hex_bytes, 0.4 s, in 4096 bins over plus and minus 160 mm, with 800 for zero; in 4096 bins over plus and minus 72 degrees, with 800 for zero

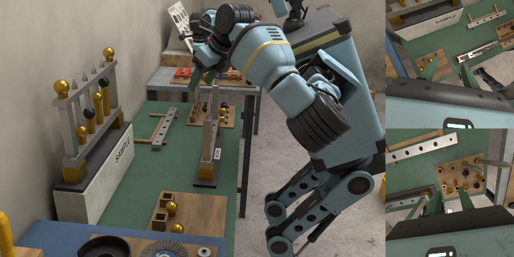R 32 474 1592, 0 100 0, 14 0 99, 41. L 23 323 947, -36 86 35, 68 -1 73, 56. Base. Camera 718, 0 44 90, 100 0 0

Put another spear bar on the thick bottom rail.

8D9B8B8AE800800800A1B8008008008008008007DC800800800
